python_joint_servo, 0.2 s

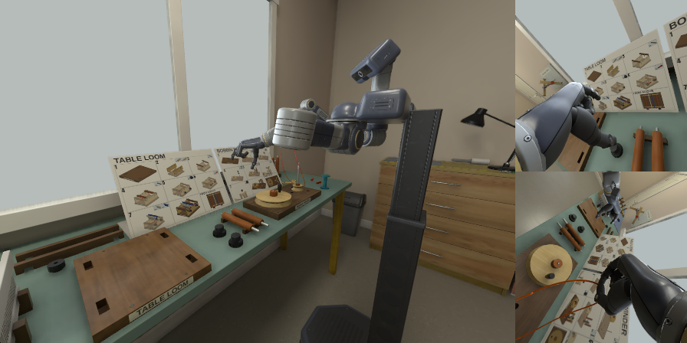R joints 36 96 -58 93 100 -78 -36, 488 -48 388, 39 1 -92, 0 100 1, 0, tips 18 40 107, 19 52 108, 7 45 63, -10 43 56, -22 42 51. L joints 82 96 -83 131 39 -80 90, 461 340 300, 39 13 -91, -76 -51 -40, 57, tips 15 2 124, 15 -96 125, 6 -44 74, -10 -40 66, -22 -39 60. Torso joints 708. Base. Camera -133 910 438, 65 -73 -21, -75 -66 0
right.servo_j([0.630, 1.679, -1.015, 1.625, 1.749, -1.360, -0.627])
right.gripper.move(0.000)
right.move_thumb(0.018, 0.040, 0.107)
right.move_index(0.019, 0.052, 0.108)
right.move_middle(0.007, 0.045, 0.063)
right.move_ring(-0.010, 0.043, 0.056)
right.move_little(-0.022, 0.042, 0.051)
left.servo_j([1.426, 1.682, -1.449, 2.282, 0.685, -1.390, 1.564])
left.gripper.move(0.057)
left.move_thumb(0.015, 0.002, 0.124)
left.move_index(0.015, -0.096, 0.125)
left.move_middle(0.006, -0.044, 0.074)
left.move_ring(-0.010, -0.040, 0.066)
left.move_little(-0.022, -0.039, 0.060)
torso.move(0.708)
base.move(0.000, 0.000, 0.000)

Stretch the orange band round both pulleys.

right.servo_j([0.560, 1.634, -1.089, 1.623, 1.697, -1.314, -0.578])
right.move_thumb(0.021, 0.065, 0.088)
right.move_index(0.024, 0.030, 0.089)
right.move_ring(-0.011, 0.042, 0.056)
right.move_little(-0.021, 0.041, 0.051)
left.servo_j([1.426, 1.682, -1.450, 2.281, 0.684, -1.389, 1.564])
left.move_thumb(0.015, 0.002, 0.125)
